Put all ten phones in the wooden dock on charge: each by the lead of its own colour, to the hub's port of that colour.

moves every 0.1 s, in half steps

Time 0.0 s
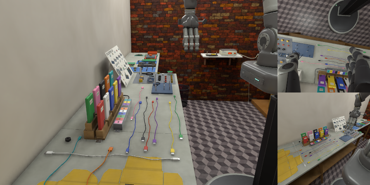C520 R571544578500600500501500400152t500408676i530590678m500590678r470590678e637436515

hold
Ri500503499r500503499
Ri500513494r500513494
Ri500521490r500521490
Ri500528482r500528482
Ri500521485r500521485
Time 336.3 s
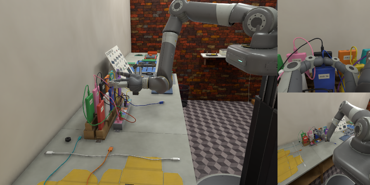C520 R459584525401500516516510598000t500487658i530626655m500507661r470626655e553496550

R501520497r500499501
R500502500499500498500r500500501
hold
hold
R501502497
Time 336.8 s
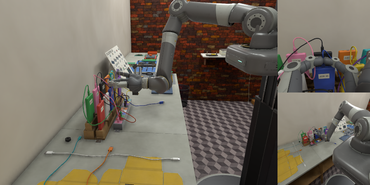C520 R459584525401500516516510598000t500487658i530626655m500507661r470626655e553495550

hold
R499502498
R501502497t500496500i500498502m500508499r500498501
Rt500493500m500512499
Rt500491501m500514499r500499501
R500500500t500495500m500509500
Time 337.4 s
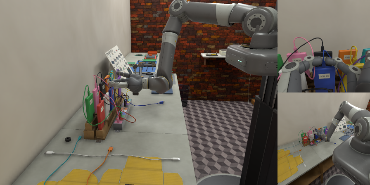C520 R459584525401500516516510598011t500482658i530625657m500516659r470625656e553496550

Rm500501500
Rt500501500m500498501
R500498500m500497501
hold
R504496498
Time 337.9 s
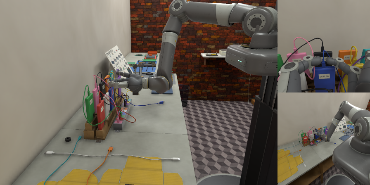C520 R459584525401500516516510598013t500481658i530625657m500517660r470625657e553495550

R512494497
R523492497
R540490496499500498500
R558490497501496491500
R572494501505492481500e520434502
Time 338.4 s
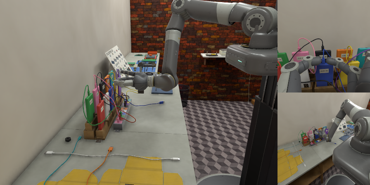C520 R468582524401504515515509598012t500481658i530624657m500517660r470625657e557491553

R579502507507488471500e519406488
R582514513509484459500e515386465
R583524521511484450500e516376447
R583530525513484444500
R582532528515484444500
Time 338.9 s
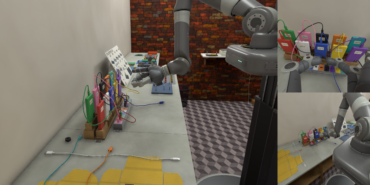C520 R490587528409540504503497600012t500481658i530624657m500517660r470625657e562462543

R578534534516486441500
R574538536516488441500
R568540542515490439500
R562542547512492438500e500460444
R551542552511494441500e491480460
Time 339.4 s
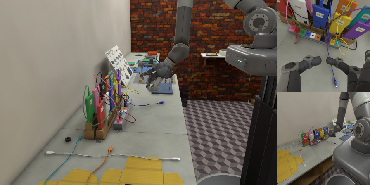C520 R511598538441581503487487598012t500481658i530624657m500517660r470625657e565445528

R543544553509496446500e494500492
R533544557506496449500
R525542559504498453500
R518542557503498457500
R513542551503498462500
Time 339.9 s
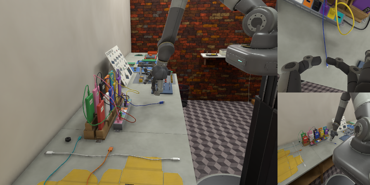C520 R520611553482598506478490597012t500481658i530624657m500517660r470625657e567451539

R510542539502498469500
R508532523500498480500
R505520511501500491500
R501508502
hold
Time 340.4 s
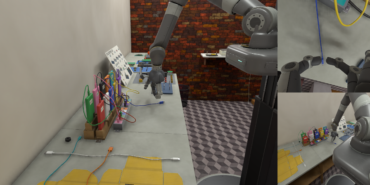C520 R522618559498600506475494597012t500481658i530624657m500517660r470625657e566460546

R500502500
hold
hold
R503500501500498500500
R516508502500492500500
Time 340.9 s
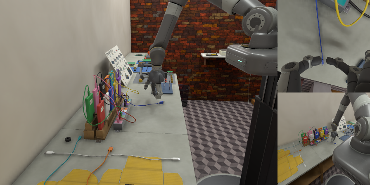C520 R522619559498600506475493597012t500481658i530624657m500517660r470625657e565461546

R530516504500486500500
R540524507500484500500
R541526509500482500500
R527524506500488500500
R512522502
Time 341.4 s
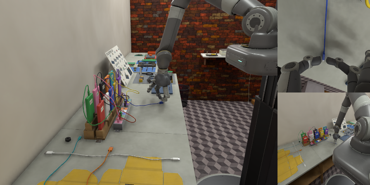C520 R531625561497600506462494592012t500481658i530624657m500517660r470625657e566463548

R505518496502498499500
R502512495
R503504492
R505502491
R505504491
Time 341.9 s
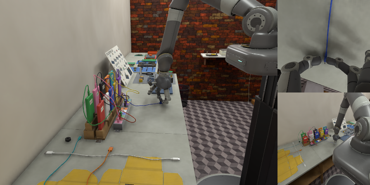C520 R533628559498600507461493592012t500481658i530624657m500517660r470625657e562464546

R502504490
R502504490
R503504492
R502504495
R501500497
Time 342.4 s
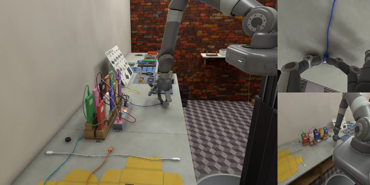C520 R533629557498600507461493592012t500481658i530624657m500517660r470625657e560465544

R499496498
R496490500
R485492500
R477496501
R477498501
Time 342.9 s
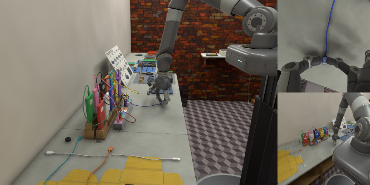C520 R530627557498600507461493592012t500481658i530624657m500517660r470625657e561464544

R479498502
R489498500
R496500500
hold
hold
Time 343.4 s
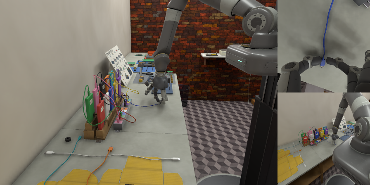C520 R528627557498600507461493592012t500481658i530624657m500517660r470625657e561465545

hold
R500504500
R500510500
R500514500498500501500
R500514500
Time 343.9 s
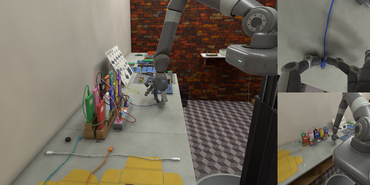C520 R527629557498600506461493592012t500481658i530624657m500517660r470625657e560467545

R501512502
R500510500501500502500
R500506500
hold
Rt500499501
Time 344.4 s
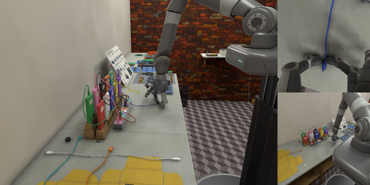C520 R528631557497600506461493592012t500482657i530624657m500517660r470625657e559468545

hold
Rt500502501m500496500
Rt500503501m500495500
Rt500504501m500495500
Rt500504501m500495500
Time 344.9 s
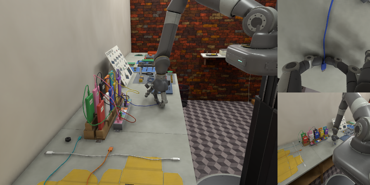C520 R528631557497600506461493592005t500484657i530624657m500513660r470625657e559468545

Rt500503501m500495500
Rt500503501m500495500
Rt500499500m500499499
Rt500504498i500497503m500491495r500497503
Rt500509495i500493506m500483489r500494506
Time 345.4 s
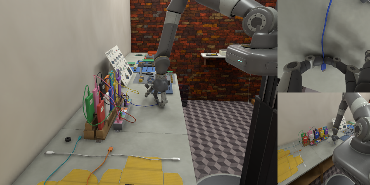C520 R527631557497600506461493592000t500486657i530624657m500510661r470625657e559468545

Rt500513492i500493506m500477484r500493506
Ri500492506r500492506
Ri500492506m500479486r500492506
Rt500509495i500492506m500484490r500492506
Rt500506498i500492505m500489494r500492505
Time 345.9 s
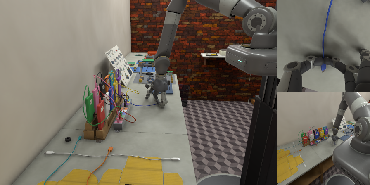C520 R528631557497600506461493592000t500488656i530613666m500507659r470613666e559468545

Rt500505498i500492505m500491495r500492505
Rt500506498i500492505m500489494r500492505
Rt500508496i500492505m500487492r500492505
R501496497t500509495i500492505m500484490r500492505
R501488497t500511494i500492505m500482488r500492505
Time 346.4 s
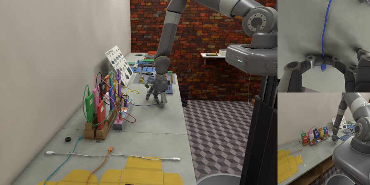C520 R527631558496600507461492592000t500487657i530606671m500508660r470606671e559468544

R501480497t500512493m500480487
R501474497t500509495i500496502m500485490r500495502
R502476499t500506497m500489494r500497501
R500482500t500503499i500500499m500493497r500499500
R498490501t500502499i500503498m500495497r500503498
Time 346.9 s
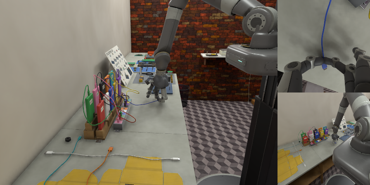C520 R528625557497600506461493592000t500488658i530599675m500507661r470598675e562463545

Rt500503499i500507496r500507496
Ri500508495r500509495
Ri500508495r500508495
Rt500515494i500507496r500507496
Rt500516492i500513491r500513491
